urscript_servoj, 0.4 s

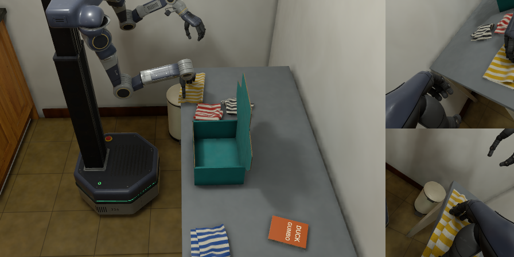R joints -27 19 21 84 30 -93 -76, 429 -25 814, 0 1 -100, 6 100 1, 96, tips 15 -14 122, 21 101 125, 5 106 125, -12 102 122, -28 98 105. L joints 74 36 -67 106 54 -75 -21, 483 253 943, 12 -7 -99, -86 49 -14, 42, tips 15 -18 124, 21 -76 125, 4 -76 125, -13 -76 122, -28 -78 110. Torso joints 611. Base. Camera 455 -1609 2044, 1 72 -69, 100 -1 0
servoj([-0.4731, 0.3240, 0.3691, 1.4713, 0.5308, -1.6303, -1.3226]) # right
rq_move(0) # right
set_thumb([0.015, -0.014, 0.122]) # right
set_index([0.021, 0.101, 0.125]) # right
set_middle([0.005, 0.106, 0.125]) # right
set_ring([-0.012, 0.102, 0.122]) # right
set_little([-0.028, 0.098, 0.105]) # right
servoj([1.2931, 0.6261, -1.1643, 1.8576, 0.9354, -1.3072, -0.3677]) # left
rq_move(142) # left
set_thumb([0.015, -0.018, 0.124]) # left
set_index([0.021, -0.076, 0.125]) # left
set_middle([0.004, -0.076, 0.125]) # left
set_ring([-0.013, -0.076, 0.122]) # left
set_little([-0.028, -0.078, 0.110]) # left
set_torso([0.611])
set_base([0.000, 0.000, 0.0000])

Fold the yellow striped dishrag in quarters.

servoj([-0.4640, 0.3159, 0.3721, 1.4725, 0.5319, -1.6355, -1.3345]) # right
set_thumb([0.016, -0.017, 0.121]) # right
set_index([0.021, 0.106, 0.124]) # right
set_middle([0.004, 0.113, 0.124]) # right
set_ring([-0.012, 0.107, 0.122]) # right
set_little([-0.028, 0.104, 0.102]) # right
set_base([0.000, 0.000, -0.0002])
